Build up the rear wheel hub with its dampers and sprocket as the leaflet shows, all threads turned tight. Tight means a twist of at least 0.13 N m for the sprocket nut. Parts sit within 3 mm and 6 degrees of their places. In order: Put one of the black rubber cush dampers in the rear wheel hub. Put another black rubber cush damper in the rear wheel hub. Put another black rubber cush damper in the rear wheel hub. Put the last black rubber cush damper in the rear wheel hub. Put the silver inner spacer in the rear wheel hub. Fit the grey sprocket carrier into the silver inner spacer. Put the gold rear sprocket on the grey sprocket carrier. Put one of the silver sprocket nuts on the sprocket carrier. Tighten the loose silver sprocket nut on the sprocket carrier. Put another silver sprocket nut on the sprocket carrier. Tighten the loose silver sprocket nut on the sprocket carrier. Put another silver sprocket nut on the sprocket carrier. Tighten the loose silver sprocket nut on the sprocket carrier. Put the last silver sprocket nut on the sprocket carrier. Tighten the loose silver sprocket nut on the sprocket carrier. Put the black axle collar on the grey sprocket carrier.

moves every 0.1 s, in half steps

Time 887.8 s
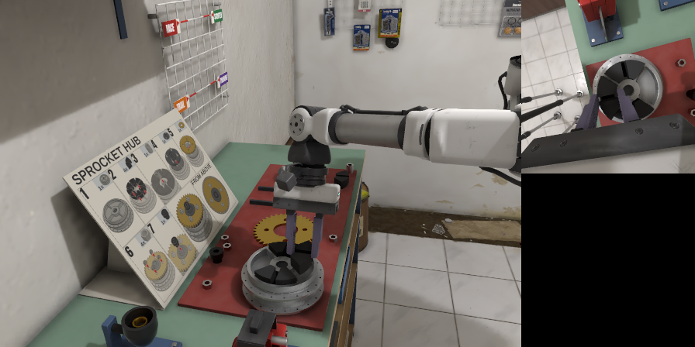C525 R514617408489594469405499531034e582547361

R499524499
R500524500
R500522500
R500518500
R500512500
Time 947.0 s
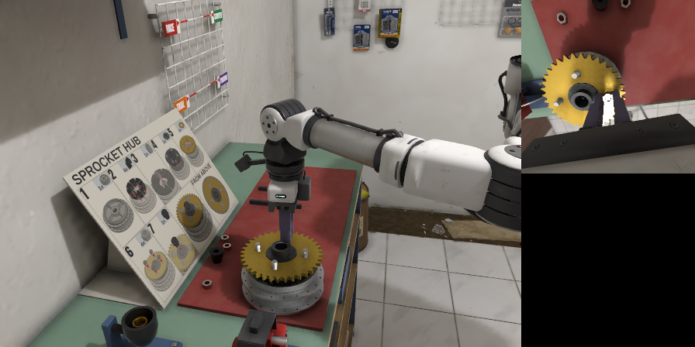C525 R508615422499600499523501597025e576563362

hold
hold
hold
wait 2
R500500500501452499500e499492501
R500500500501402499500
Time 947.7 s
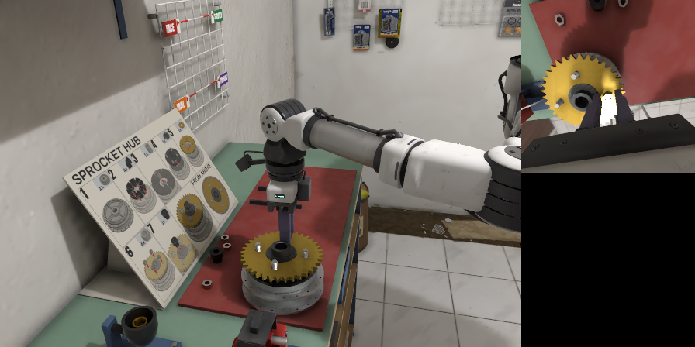C525 R508615422500600500514500599024e576562362

R500498500500380500500e503486500
R500500500500378500500
R500500500500378500500e499490501
R500498500500378500500e499488501
R501500499499380499500
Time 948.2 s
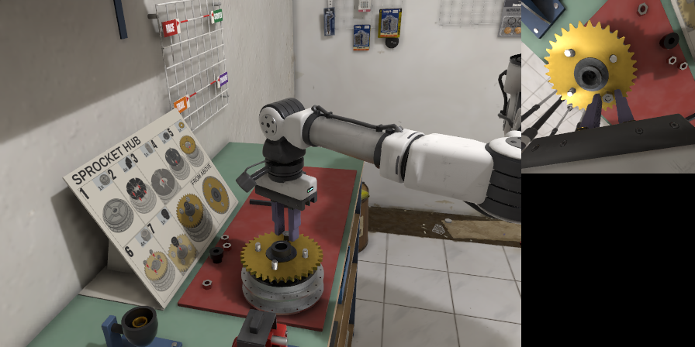C525 R507615422500600500419500558024e576559362

R501502499499380499500e503486500
R500498500500378500500
R500500500500378500500e503484500
R500500500500378500500
R500500500500378500500e500484503
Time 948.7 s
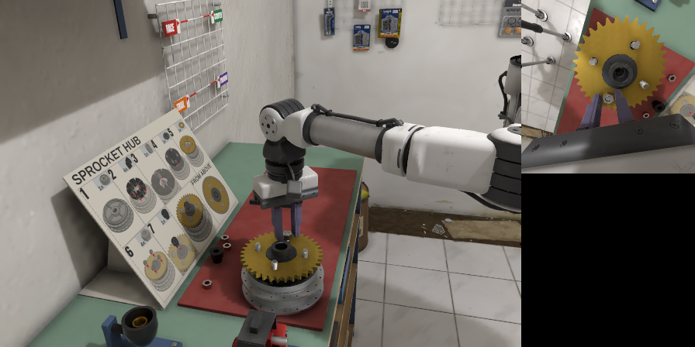C525 R508615422500600500411500455024e576556363

R500500500500378500500
R500500500500380500500e500484503
R500500500500380500500
R500500500500378500500e499482504
R500500500500378500500
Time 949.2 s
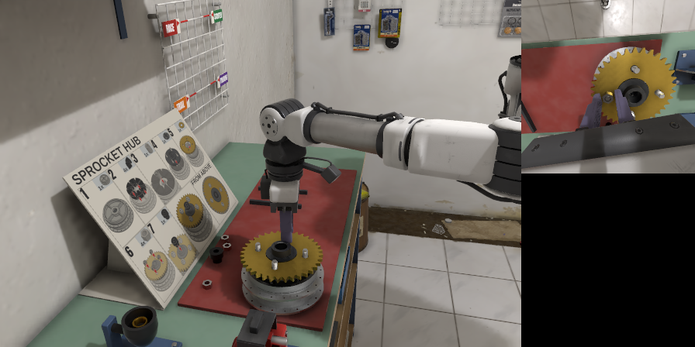C525 R508615422500600500499500400024e576552363

R500500500500378500500e502476504
R500500500500378500500
R500498500500380500500e500478506
R500500500500380500500
R500500500500378500500e499478507
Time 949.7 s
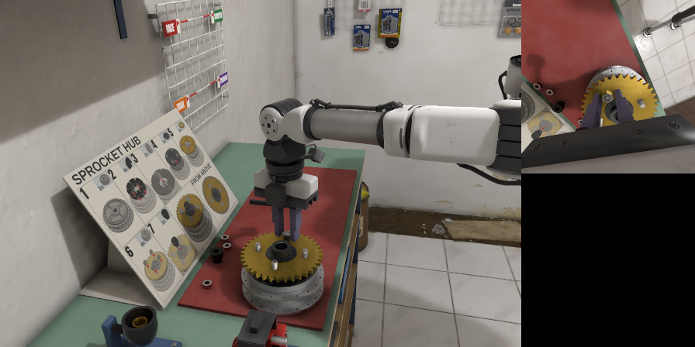C525 R508615422500600499588500453024e577547364

R500500500500378500500
R500498500500386500483e502474507
R500500500500428500500
R500500500500472500500
hold
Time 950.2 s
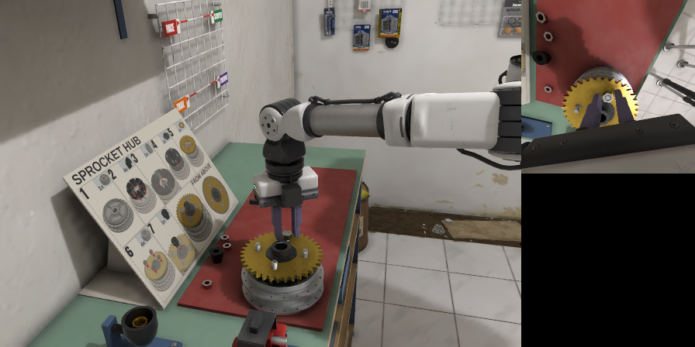C525 R508615422500600499596500527024e577543366

hold
hold
hold
hold
R500500500500548500500
R500498500500598500500e500518494
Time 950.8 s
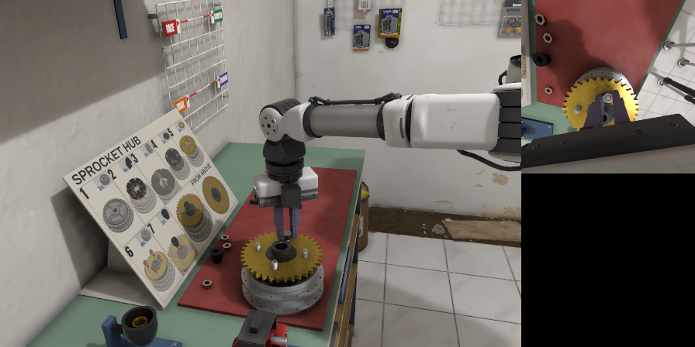C525 R508615422500600499599500515016e577544365

R500498500500620500500
R500498500500622500500e498520496
R500498500501622499500
R500498500501622499500e498518496
R501498501500622500500
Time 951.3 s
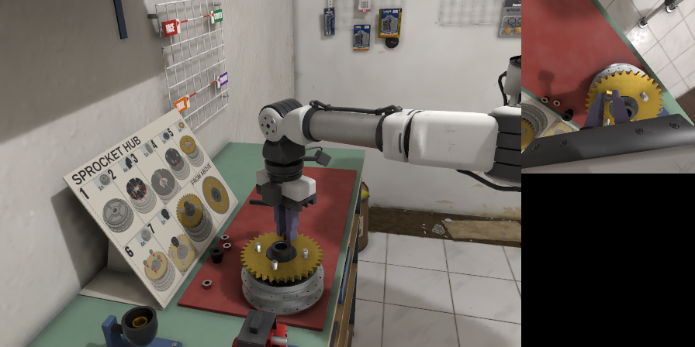C525 R507615422500600500559500419016e576550364

R501498501500622500500e501514496
R500498500500622500500
R500498500500622500500e500514497
R500498500500624500500
R500498500500624500500e499514499
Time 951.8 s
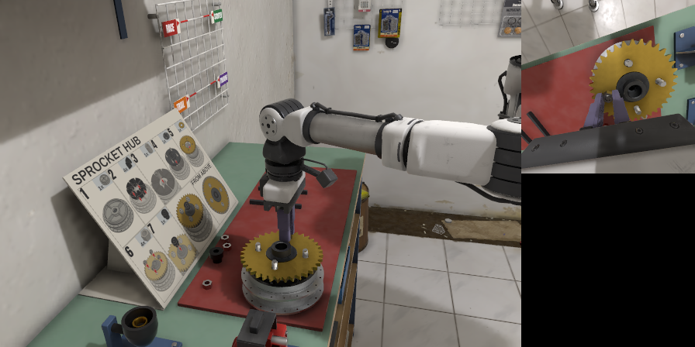C525 R507615422500600499455499411016e576554363

R500498500500622500500
R500498500500622500500e497514500
R500498500500622500500e497512500
R500498500500622500500e501506499
R499498499500622500500
